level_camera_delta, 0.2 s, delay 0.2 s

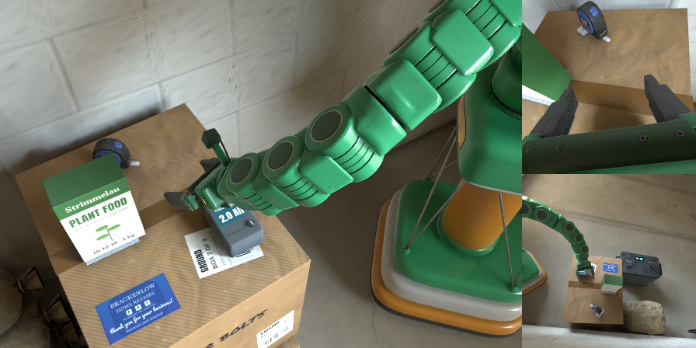R -135 748 566, -64 60 48, 61 2 79, 92. Camera 1608, 0 79 62, 100 0 0

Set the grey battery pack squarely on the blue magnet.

R562491443500534498500
